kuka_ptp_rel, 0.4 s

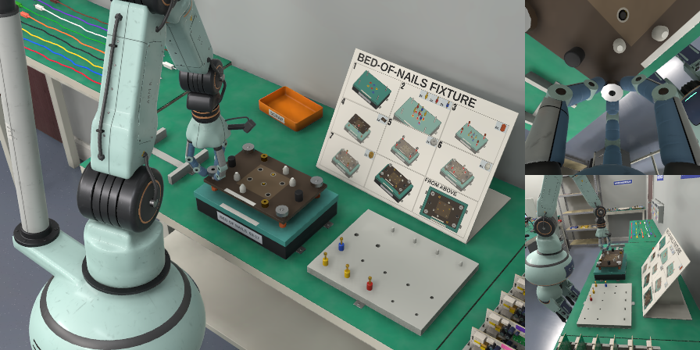R joints -18 13 136 -6 24 -169, 300 105 916, 0 0 -100, -98 -21 0, 23, tips 0 -19 147, 18 9 147, -16 9 147. Torso joints 281. Base. Camera -673 -949 2081, 56 52 -64, 65 -76 -5

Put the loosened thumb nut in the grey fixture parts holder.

PTP_REL {A1 1.77, A2 -3.34, A3 -0.78, A4 1.22, A5 3.99, A6 0.46}
GRIP(7.6)
